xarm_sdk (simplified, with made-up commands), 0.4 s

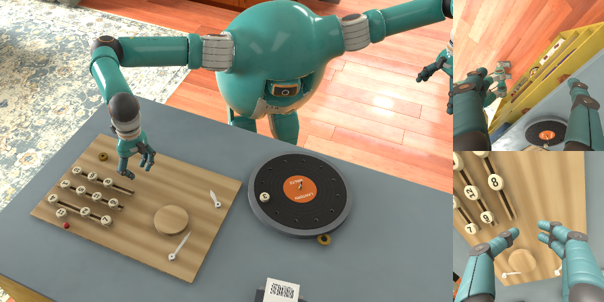R 369 -526 91, 2 -2 -100, -59 81 -3, 30, tips 0 -24 146, 12 23 147, -12 23 147. L 370 382 186, 0 0 -100, 100 -2 0, 126, tips 0 75 145, 12 -74 147, -12 -74 146. Base. Camera 1119 -456 986, -64 16 -75, 24 97 0
right.set_servo_cartesian([368.6, -526.1, 90.9, -178.5, 0.0, -143.9])
right.set_gripper_position(200)
right.move_thumb(0.0, -24.0, 145.7)
right.move_index(11.5, 22.9, 146.8)
right.move_middle(-11.5, 22.6, 146.7)
left.set_servo_cartesian([370.2, 381.6, 185.7, 179.9, -0.2, 89.1])
left.set_gripper_position(850)
left.move_thumb(0.0, 75.2, 145.3)
left.move_index(11.5, -74.1, 146.6)
left.move_middle(-11.5, -73.7, 146.4)
base.move(0.0, 0.0, 0.0)

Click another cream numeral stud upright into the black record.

right.set_servo_cartesian([322.9, -631.3, 89.4, -179.5, -0.1, -132.9])
right.set_gripper_position(199)
right.move_thumb(0.0, -24.1, 145.7)
right.move_index(11.5, 22.6, 146.7)
right.move_middle(-11.5, 22.5, 146.6)
left.set_servo_cartesian([370.3, 381.7, 185.6, 180.0, -0.3, 89.1])
left.move_index(11.5, -73.3, 146.2)
left.move_middle(-11.5, -73.7, 146.3)
base.move(0.0, -0.2, 0.0)
